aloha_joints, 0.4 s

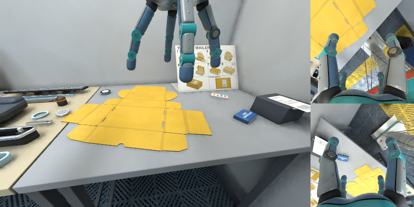R joints 48 92 -24 130 -72 102 141, 314 -371 1092, 2 -1 -100, -5 100 -1, 126, tips 0 -73 123, 72 0 123, 0 72 123, -72 0 123. L joints 97 22 -68 97 -83 93 7, 362 -33 1062, 2 -2 -100, 5 -100 2, 126, tips 0 73 123, 73 0 123, 0 -73 123, -73 0 123. Torso joints 469. Base. Head 0 29. Camera 165 -2 1089, 88 0 -48, 0 -100 0
[1.692, 0.385, -1.183, 1.684, -1.456, 1.630, 0.126, 1.00, 0.000, 0.073, 0.123, 0.073, 0.000, 0.123, 0.000, -0.073, 0.123, -0.073, 0.000, 0.123, 0.846, 1.606, -0.419, 2.265, -1.262, 1.777, 2.469, 1.00, 0.000, -0.073, 0.123, 0.072, 0.000, 0.123, 0.000, 0.072, 0.123, -0.072, 0.000, 0.123, 0.469, 0.000, 0.000, 0.000, 0.001, 0.500]

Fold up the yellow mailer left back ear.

[1.533, 0.669, -1.202, 1.778, -1.656, 1.465, 0.260, 1.00, 0.000, 0.073, 0.123, 0.073, 0.000, 0.123, 0.000, -0.073, 0.123, -0.073, 0.000, 0.123, 1.157, 1.272, -0.829, 2.127, -1.607, 1.776, 2.238, 1.00, 0.000, -0.073, 0.123, 0.072, 0.000, 0.123, 0.000, 0.072, 0.123, -0.072, 0.000, 0.123, 0.465, 0.000, 0.000, 0.000, -0.001, 0.500]
